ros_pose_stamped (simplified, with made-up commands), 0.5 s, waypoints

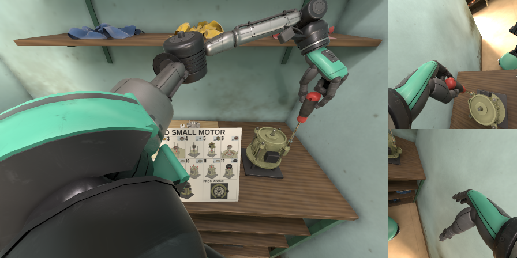R 259 -376 481, 0 0 -100, 99 14 0, 96, tips 15 -12 123, 21 106 124, 4 106 125, -13 107 122, -28 104 102. L 542 194 387, 8 -1 -100, 3 100 -1, 14, tips 14 -26 124, 15 -66 125, 7 -45 63, -10 -43 56, -22 -42 51. Base. Head 57 39. Camera 50 72 586, 42 65 -63, 84 -55 -1
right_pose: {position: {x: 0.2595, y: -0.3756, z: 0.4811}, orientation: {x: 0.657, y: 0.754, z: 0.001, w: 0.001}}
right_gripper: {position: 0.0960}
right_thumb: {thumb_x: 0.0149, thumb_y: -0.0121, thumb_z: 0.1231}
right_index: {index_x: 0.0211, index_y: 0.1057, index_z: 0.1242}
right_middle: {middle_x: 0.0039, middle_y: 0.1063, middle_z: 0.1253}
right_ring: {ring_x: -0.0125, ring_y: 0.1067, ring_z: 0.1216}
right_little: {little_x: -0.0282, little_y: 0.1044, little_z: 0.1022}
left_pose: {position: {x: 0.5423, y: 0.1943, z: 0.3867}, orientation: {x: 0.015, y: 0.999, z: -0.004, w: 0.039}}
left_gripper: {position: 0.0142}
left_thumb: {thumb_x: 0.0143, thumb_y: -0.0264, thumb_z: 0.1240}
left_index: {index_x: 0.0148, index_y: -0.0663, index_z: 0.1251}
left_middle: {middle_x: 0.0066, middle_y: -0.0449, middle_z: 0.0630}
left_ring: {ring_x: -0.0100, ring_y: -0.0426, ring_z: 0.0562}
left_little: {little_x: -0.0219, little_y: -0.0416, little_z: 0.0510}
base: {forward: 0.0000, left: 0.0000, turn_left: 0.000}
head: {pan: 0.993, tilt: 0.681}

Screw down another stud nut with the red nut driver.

right_pose: {position: {x: 0.2590, y: -0.3761, z: 0.4810}, orientation: {x: 0.657, y: 0.754, z: 0.002, w: 0.001}}
right_thumb: {thumb_x: 0.0149, thumb_y: -0.0120, thumb_z: 0.1231}
left_pose: {position: {x: 0.5418, y: 0.1933, z: 0.3909}, orientation: {x: 0.301, y: 0.952, z: 0.035, w: 0.035}}
left_gripper: {position: 0.0000}
left_thumb: {thumb_x: 0.0193, thumb_y: -0.0634, thumb_z: 0.1080}
left_index: {index_x: 0.0221, index_y: -0.0288, index_z: 0.1069}
left_middle: {middle_x: 0.0065, middle_y: -0.0452, middle_z: 0.0634}
left_ring: {ring_x: -0.0101, ring_y: -0.0427, ring_z: 0.0560}
left_little: {little_x: -0.0215, little_y: -0.0417, little_z: 0.0509}
base: {forward: 0.0000, left: -0.0001, turn_left: 0.000}
head: {pan: 0.992, tilt: 0.681}
